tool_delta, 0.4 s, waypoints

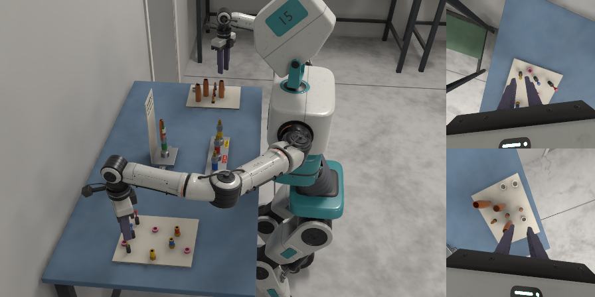R 12 1037 1911, 0 100 -1, 58 1 82, 36. L -286 1069 930, 0 100 0, -39 -1 92, 24. Base. Camera 2008, 1 62 78, 100 -1 0

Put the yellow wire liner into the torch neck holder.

R507510512498501504500 L500500500 B500500500
